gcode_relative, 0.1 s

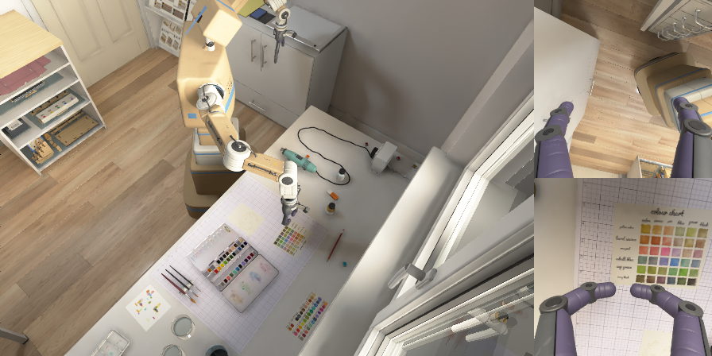R 365 -651 45, 12 -8 -99, -57 -82 0, 16, tips 0 -16 130, 0 16 131. L 370 291 192, 0 0 -100, -34 -94 0, 126, tips 0 75 146, 0 -74 147. Base. Camera 192 -1326 1406, 5 55 -84, 100 -5 2

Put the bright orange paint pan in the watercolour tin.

T1 G91 G1 X0.6 Y0.7 Z0.3 A0.0 B0.0 C0.0 S16.1
T2 G91 G1 X0.7 Y0.8 Z-0.5
M100 (base) 15.5 11.4 0.9
